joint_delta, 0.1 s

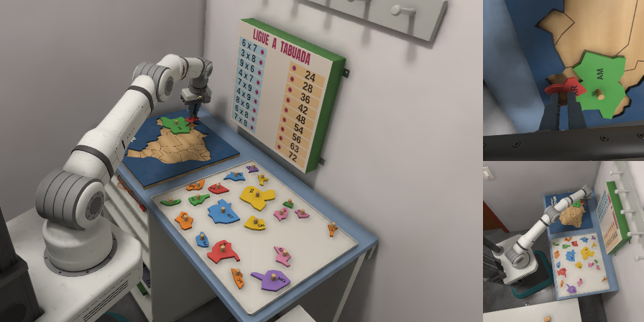R joints -17 66 42 11 63 126, 794 264 830, 9 21 -97, -92 39 0, 10. Torso joints 429. Camera -298 -617 1580, 71 41 -57, 56 -82 10

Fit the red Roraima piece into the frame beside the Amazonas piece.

R500505493502500499490
